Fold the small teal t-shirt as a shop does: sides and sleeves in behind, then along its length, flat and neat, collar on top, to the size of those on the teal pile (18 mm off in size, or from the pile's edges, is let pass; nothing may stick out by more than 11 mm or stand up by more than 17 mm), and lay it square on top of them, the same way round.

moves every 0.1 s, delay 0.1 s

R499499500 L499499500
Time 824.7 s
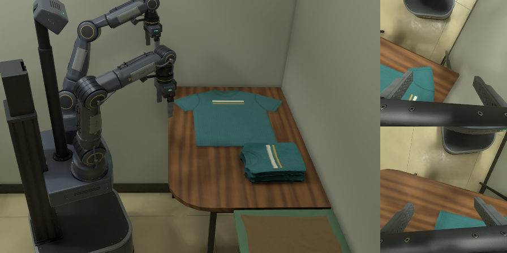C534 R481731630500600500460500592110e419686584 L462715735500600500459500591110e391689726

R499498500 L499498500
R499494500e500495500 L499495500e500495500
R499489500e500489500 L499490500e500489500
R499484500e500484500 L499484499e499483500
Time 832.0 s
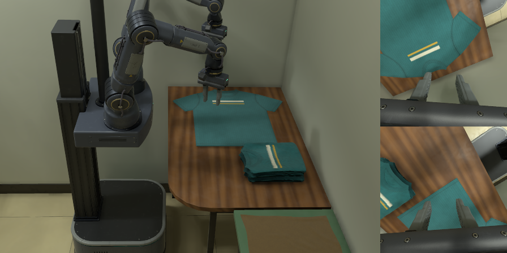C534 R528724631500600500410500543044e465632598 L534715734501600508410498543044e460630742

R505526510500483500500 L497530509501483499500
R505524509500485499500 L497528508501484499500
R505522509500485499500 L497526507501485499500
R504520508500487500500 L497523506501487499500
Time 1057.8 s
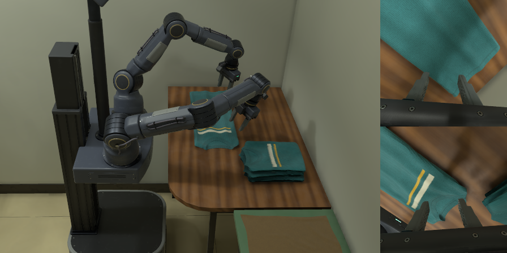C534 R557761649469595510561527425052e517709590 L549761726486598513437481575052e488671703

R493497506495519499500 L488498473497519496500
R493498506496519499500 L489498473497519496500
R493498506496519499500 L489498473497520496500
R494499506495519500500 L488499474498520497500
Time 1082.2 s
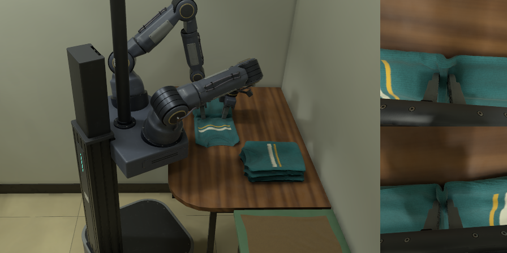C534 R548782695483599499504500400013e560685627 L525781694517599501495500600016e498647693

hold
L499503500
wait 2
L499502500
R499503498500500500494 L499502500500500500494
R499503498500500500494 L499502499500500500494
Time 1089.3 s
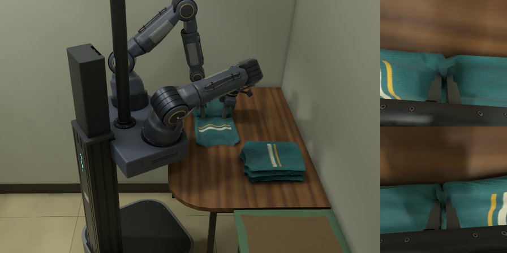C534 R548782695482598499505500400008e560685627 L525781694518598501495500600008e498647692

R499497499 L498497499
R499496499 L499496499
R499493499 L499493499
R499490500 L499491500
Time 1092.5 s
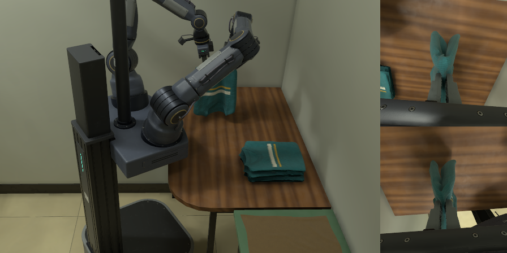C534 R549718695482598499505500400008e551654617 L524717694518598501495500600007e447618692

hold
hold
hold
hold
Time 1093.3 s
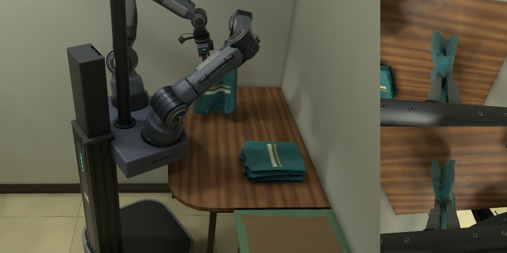C534 R549716695482598499505500400008e551654617 L524716694518598501495500600007e446618692

R499499499
hold
hold
hold
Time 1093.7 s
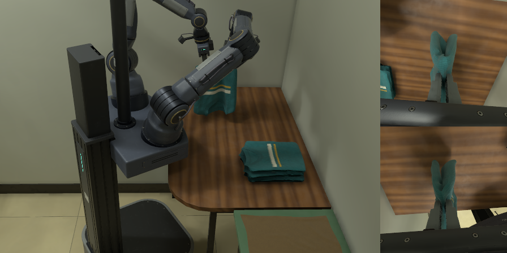C534 R548716695482598499505500400008e551654618 L524716694518598501495500600007e446618692

hold
hold
Re507511501
Re514520500
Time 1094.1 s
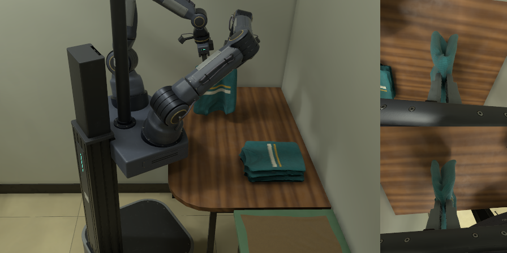C534 R548716695482598499505500400008e551654618 L524716694518598501495500600007e446618692

Re516526501
Re515527502
R499500499e513528503
Re512528505
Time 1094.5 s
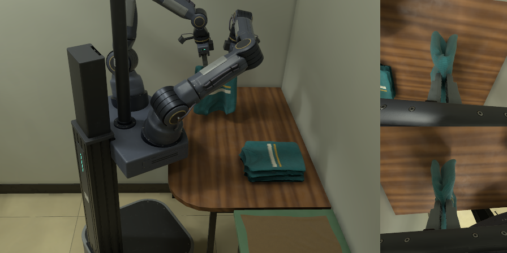C534 R548716695482598499505500400008e557663617 L524716694518598501495500600007e446618692

Re510529506
Re508530508
Re506531509
Re504530511 L499499500
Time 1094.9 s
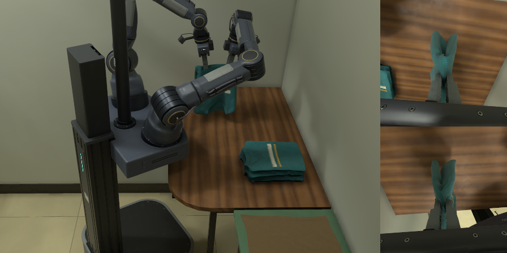C534 R548716695482598499505500400008e561675619 L524716694518598501495500600007e446618692

Re502523509
hold
hold
hold
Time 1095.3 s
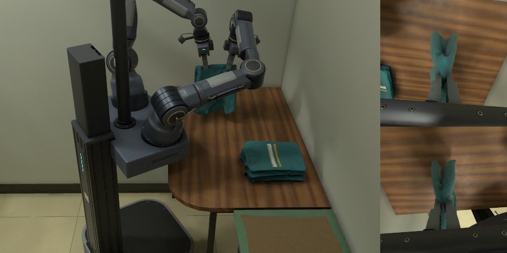C534 R548716695482598499505500400008e563684622 L524716694518598501495500600007e446618692

hold
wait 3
R500497499 L500498499501500499500
R500495499500500502500e499494499 L500497499501500498500
R499496499500500504500e499492500 L500497499500500495500
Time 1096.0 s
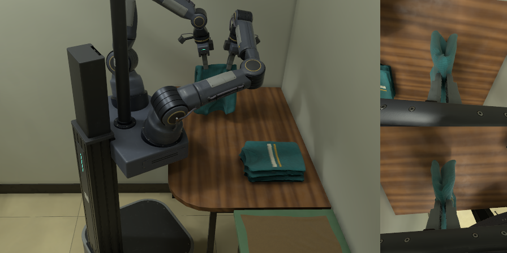C534 R549716695482598499505500400008e563684622 L524716694518598501495499600007e446618692

R498498499500500507500e500496499 L500498499500500493500
R498499499500500508500 L500499499501500492500
R499500499499500508500e500500500 L501499499501500492500
R498500499499500508500 L501499499501500492500
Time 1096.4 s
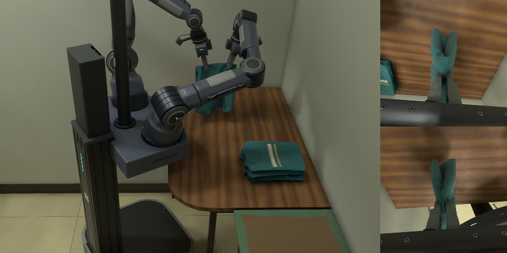C534 R548715695472596499505500400008e563682621 L525715694528596502495500600007e442618693

R497499500500500507500e500500501 L500499500501500492500
R498499499500500506500e500499500 L500499499501500494500
L500499499500500497500
R499499499500500502500
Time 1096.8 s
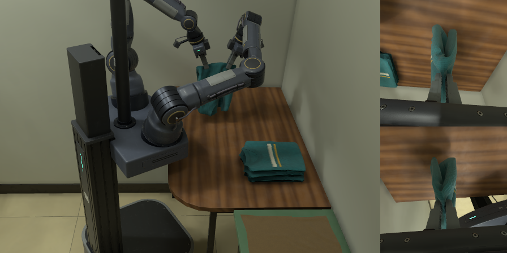C534 R548715695464593498505500400008e563682621 L525715694537593502495499600007e438618694

Re499497501 L499499500500500499500
L499499499
L499499499
hold
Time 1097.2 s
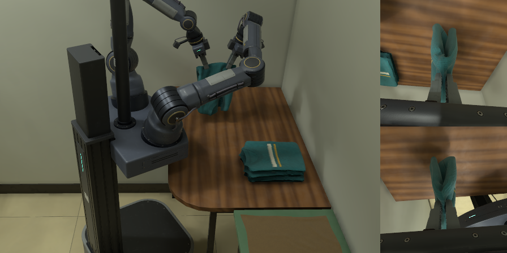C534 R548715695463593498505500400008e562681620 L525715694538593502495500600007e437618694

hold
hold
hold
hold
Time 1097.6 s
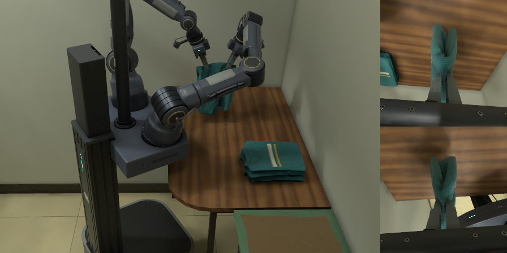C534 R548715695463593498505500400008e562681620 L525715694537593502495500600007e437618694

hold
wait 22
R500499499500500499500 L499500499500500501500
R500500499500500498500e499494500 L499500500500500502500
R500500500500500496500e498490499 L499499500500500503500
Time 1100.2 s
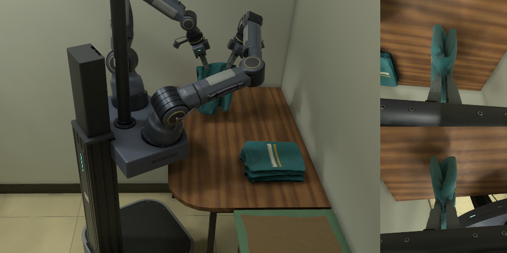C534 R548715695463593498505500400008e562681620 L525715694537593502495500600007e438618694

R501499500500500495500e497488499 L498499499500500505500
R501499499501500494500 L497500498500500506500
R501499499501500493500 L497500498499500507500
R501499499501500493500 L498499499499500507500
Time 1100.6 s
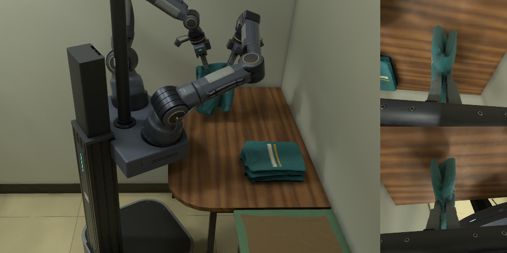C534 R548715695469595498505500400008e562676620 L525715694531595502495499600007e440618693

R501499500500500493500 L498499500499500507500
R501499500500500494500 L497499499500500506500
R501499500501500494500 L497499499500500506500
R501499499501500496500 L498499499500500504500
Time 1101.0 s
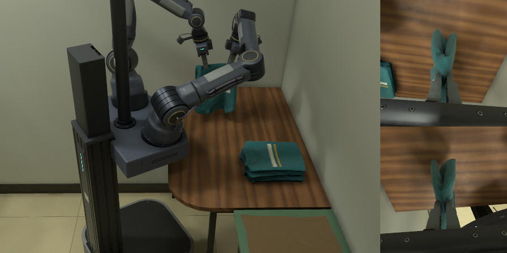C534 R549715695478598498505499400008e561674619 L524715694522598501495500600007e444618693

R501499498500500497500 L499500499500500503500
hold
hold
hold
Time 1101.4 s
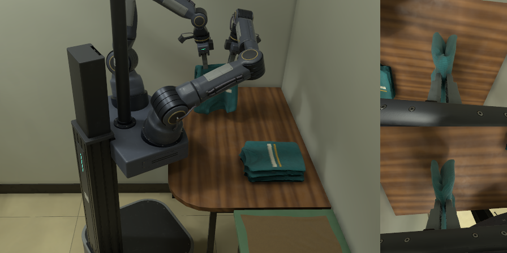C534 R550715695483599499505499400008e561673619 L524716694517599501495500600008e446618692

hold
hold
hold
hold
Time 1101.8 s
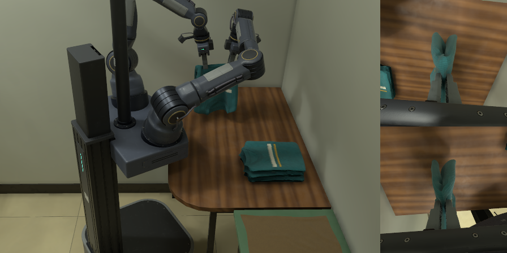C534 R550715695483599498505499400008e561673619 L524716694517599501495500600008e446618692

hold
hold
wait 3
R499495499501501500500 L499494499
R499490498501502500500 L499489499500501499500
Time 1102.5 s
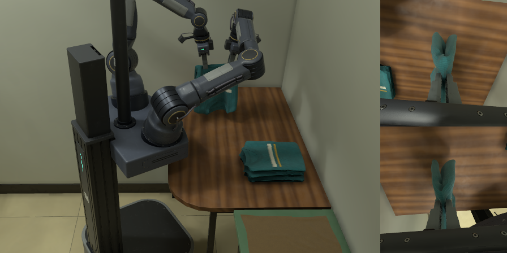C534 R549715695483598499505499400008e561673619 L524715694517599501495500600008e446618692

R499487495501502500500 L499487497500502499500
R499488494500503500500 L499488496500503499500
R499488492500504500500 L499488495500504500500
R499488490500505500500e499488490 L499488494500505500500
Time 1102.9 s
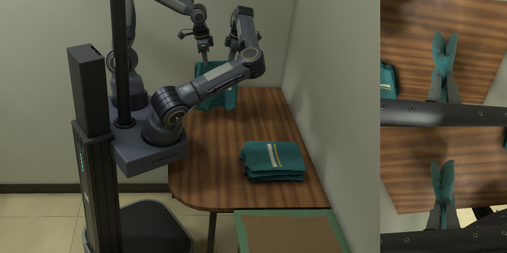C534 R549711693483598500501500400008e561670617 L524711693518598500498500600008e443618693

R499488487500506500500e499484485 L498489493500506500500
R499489486500507500500e499484484 L498489492500507500500
R499490484500509500500e501489482 L499490491500508500500
R499491482500510500500 L500490490500510500500
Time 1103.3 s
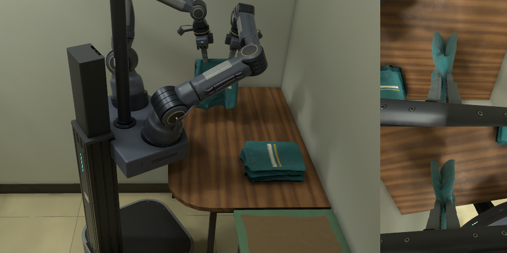C534 R549706688483598502492500400008e560665611 L523706690518598499508500600007e441618693

R498491479500510500500 L499491489500511500500
R497491478500511500500 L499492489500511500500
R497492478500512500500 L499493488500511500500
R498493478500512500500 L500493488500512500500
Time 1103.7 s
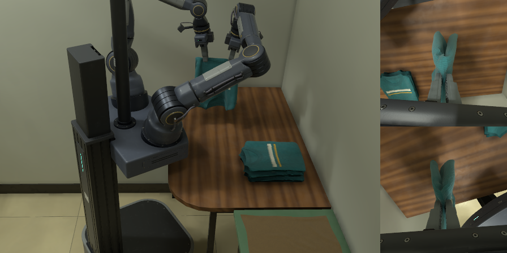C534 R548703680483599505476501403007e560660602 L523703686518598496523500597007e439618693

R498494478500511500500 L500494488500512500500
R497495478500511500500 L500495488500512500500
R497496479500512500500 L500496488500512500500
R497496479500512500500e497493477 L500496488500511500500
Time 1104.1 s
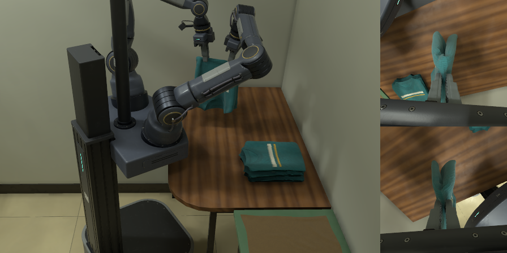C534 R547701671484599507461501408007e559656591 L523701681516598493539500592007e440618693

R497497478499511500500e497494476 L501497488500511500500
R496498478500511500500 L501498488500512500500
R495498479500512500500 L501499488500512500500
R495499479500512500500e495497476 L501499488500512500500
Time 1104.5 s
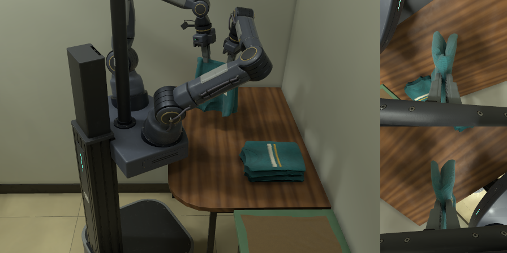C534 R546700662486599510446501416007e557653580 L524700676515598490554500584007e441618693

R496499479500512501500e496499477 L501499487500512500500
R496500479500512500500e493496476 L502500487500512500500
R495499479499512500500e488491477 L502499487500511500500
R494499479499511500500 L501499487500511500500
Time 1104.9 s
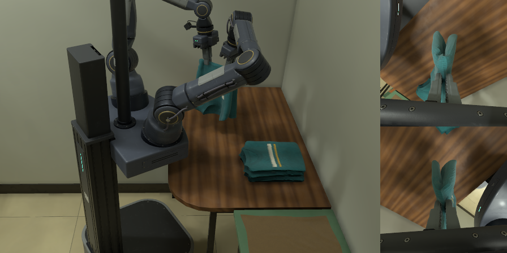C534 R544700654488598512432501427007e554651570 L525700671513598488568500574007e444618692

R495499481500510500500 L501499488500511500500
R496499483500510500500 L501500489500510500500
R496499485500509500500 L502500490499509500500
R496499487500508500500 L501499492499508500500
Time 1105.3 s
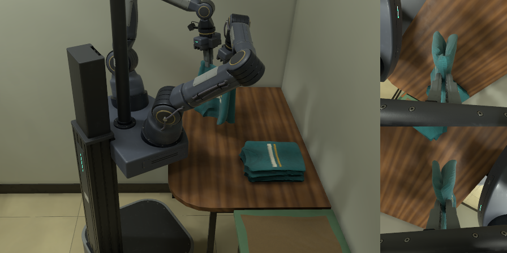C534 R542700646490598514422500438007e547647561 L526700666511598486578500563007e446618691

R496500488500507500500 L501499493500507500500
R496499490500506500500 L500499493500506499500
R497500492499504500500 L500500494500505499500
R497499495500503500500 L500500496500503500500
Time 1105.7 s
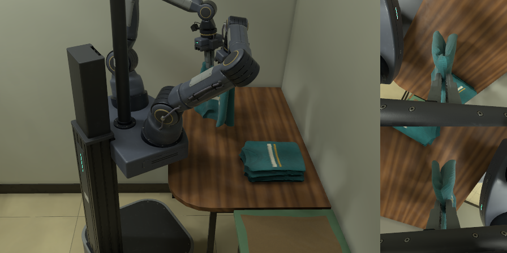C534 R541700641491598515416500445007e542644555 L527700663510598485584500555007e448618691

R498499497500502500500 L500499498500502500500
R498499497500502500500
L499499499500501500500
hold
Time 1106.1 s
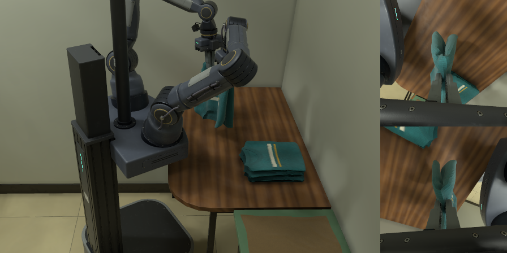C534 R540700640491598515415500448007e540643553 L527700662509598485585500553007e449618691

hold
hold
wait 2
R499499501 L497499501
hold
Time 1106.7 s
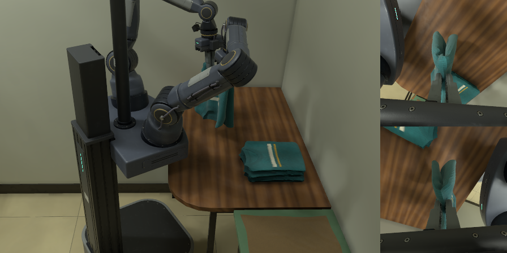C534 R540700640491598515415500448007e540643553 L527700662509598485585500552007e450619691

hold
L499500500
hold
hold
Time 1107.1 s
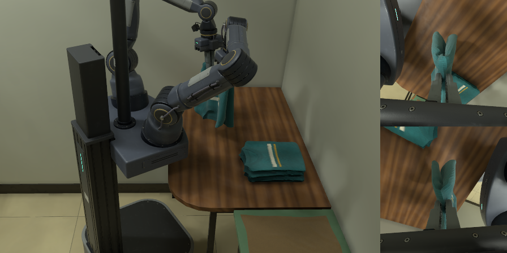C534 R540700640491598515415500448007e540643554 L527700662509598485585500552007e449619691

hold
B501500496
B502499485
B504499470
B507498456
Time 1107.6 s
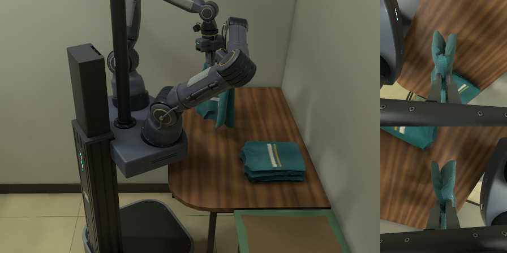C534 R541700638492599515413500450007e539643552 L528700660509598484587500550007e451619691

B509497445
B510496434
B511496428
B511496424
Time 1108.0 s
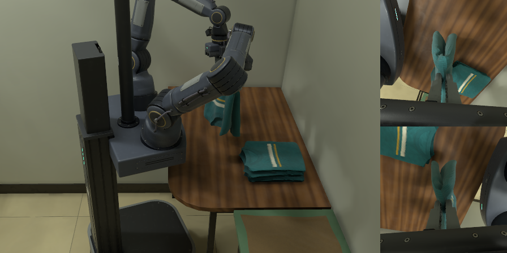C534 R547700623494598516406500466007e531643540 L537700647506598483594500535007e465619690

B511496424
B511496428
R498499500 B510496435
B508497444
